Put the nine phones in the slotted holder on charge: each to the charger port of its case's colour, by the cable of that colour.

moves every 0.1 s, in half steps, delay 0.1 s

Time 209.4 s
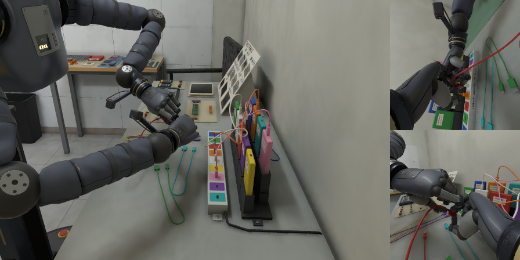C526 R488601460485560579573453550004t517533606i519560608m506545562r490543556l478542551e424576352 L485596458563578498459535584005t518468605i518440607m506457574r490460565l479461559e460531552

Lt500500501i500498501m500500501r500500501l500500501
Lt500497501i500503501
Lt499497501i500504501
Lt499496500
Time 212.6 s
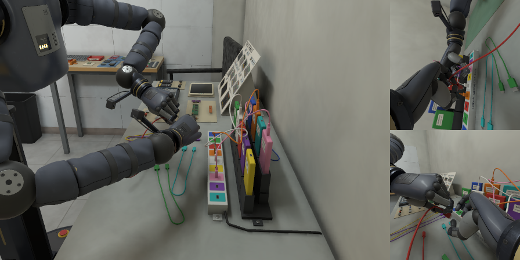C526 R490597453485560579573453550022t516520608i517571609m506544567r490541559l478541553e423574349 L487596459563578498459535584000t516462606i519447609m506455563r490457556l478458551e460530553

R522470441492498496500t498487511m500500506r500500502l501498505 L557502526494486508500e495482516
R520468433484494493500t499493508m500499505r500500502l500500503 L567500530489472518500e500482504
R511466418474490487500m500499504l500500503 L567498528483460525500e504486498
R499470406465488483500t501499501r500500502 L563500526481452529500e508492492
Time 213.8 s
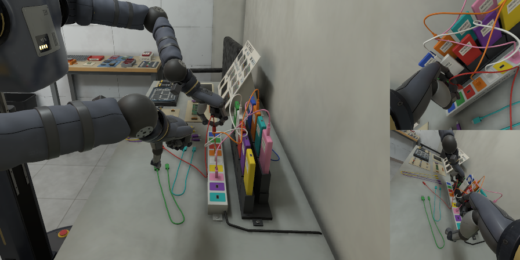C526 R484587400500597526546477586044t515506620i515587621m506543574r490541565l479539559e412538319 L518605474512599501401512509000t516462606i519447609m506455563r490457556l478458551e463530547

R491498478 L504532502496490506500
R498500492498500500500 L500524500
L500514500
L498508500
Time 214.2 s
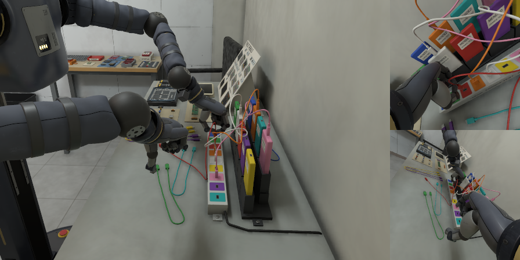C526 R483587397501597524546479586044t515506620i515587621m506543574r490541565l479539559e410536318 L519611474509600499401509505000t516462606i519447609m506455563r490457556l478458551e463533546

hold
hold
hold
L500502500502492500500e506498490
L502504500502482500500e509502482
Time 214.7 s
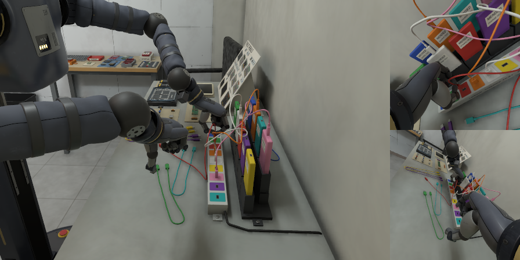C526 R483587397501597524546479586044t515506620i515587621m506543574r490541565l479539559e410536318 L518611474510600500401510504000t516462606i519447609m506455563r490457556l478458551e464534545

L502504498502474502500
L500504498502472502500
L500504498502478502500
L500504500502484502500
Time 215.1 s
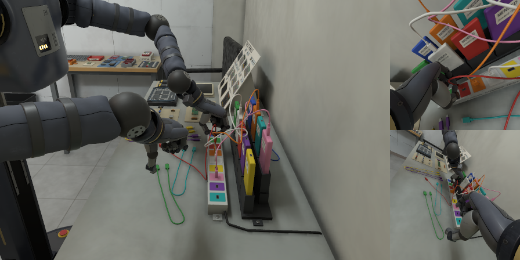C526 R483587397501597524546478586044t515506620i515587621m506543574r490541565l479539559e410537318 L519612474508600503401509487000t516462606i519447609m506455563r490457556l478458551e465536540

L500502500502492500500
L500500500502496500500
hold
hold
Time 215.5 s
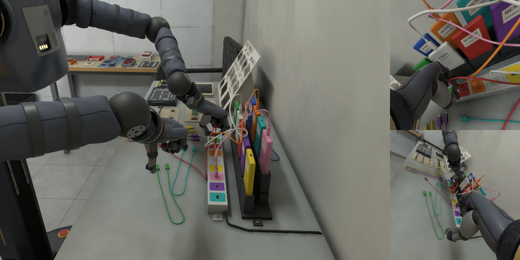C526 R483587397501597524546478586044t515506620i515587621m506543574r490541565l479539559e410537318 L519613474507600505402508481000t516462606i519447609m506455563r490457556l478458551e466536538

L500502500498494498500
L498504500496490498500
L498506500
L500508500
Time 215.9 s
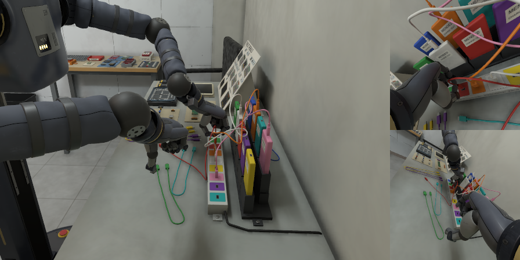C526 R483587397501597524546478586044t515506620i515587621m506543574r490541565l479539559e410537318 L519613474508600503403509477000t516462606i519447609m506455563r490457556l478458551e466538538

L500510500
L498510500
L498512500
L498514500
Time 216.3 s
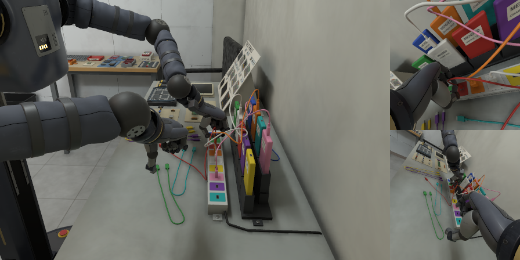C526 R483587397501597524546478586044t515506620i515587621m506543574r490541565l479539559e410537318 L519615474508600503403509476000t516462606i519447609m506455563r490457556l478458551e466539538

hold
hold
L498516500
L498520500e502504494
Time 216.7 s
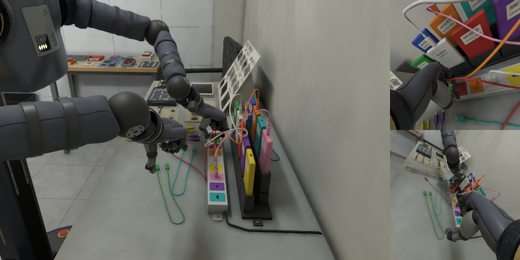C526 R483587397501597524546478586044t515506620i515587621m506543574r490541565l479539559e410537318 L519615474509600503403509476000t516462606i519447609m506455563r490457556l478458551e466539538

hold
hold
hold
L496522504
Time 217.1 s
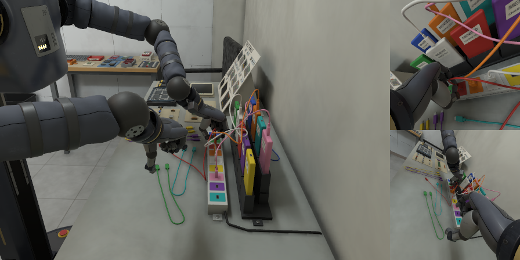C526 R483587397501597524546478586044t515506620i515587621m506543574r490541565l479539559e410537318 L519616473509600503403509476000t517462606i519447608m506455563r490457556l478458551e466539537

L496526504
L496528502
L496528502
hold
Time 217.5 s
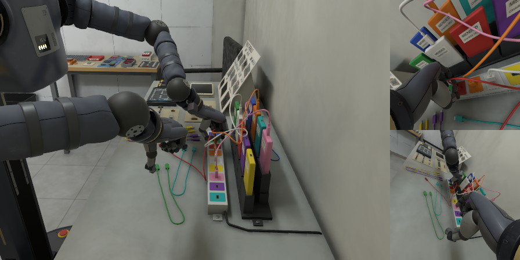C526 R483586397501597524546478586044t515506620i515587621m506543574r490541565l479539559e410537318 L519617474509600503403510476000t517462606i519447608m506455563r490457556l478458551e466540537

hold
L496524502
L496520500t504483490i504515489m500500502r500501502l500501501
Lt502497498i501499497m500501507r500502506l501502505
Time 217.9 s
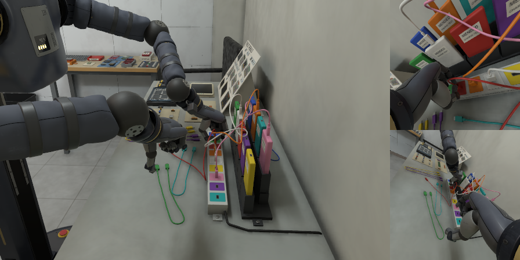C526 R483587397501597524546478586044t515506620i515587621m506543574r490541565l479539559e410537318 L518617474509600503403510476000t517462606i519447608m506455563r490457556l478458551e466540537

L496518500t501510502i499487500l500501505
L498514500t501513503i498486501m500501508l501501507
L498506502t500516505i497486502m500500506r500500502
L496494504t501514504i499495501r500500502l501501503
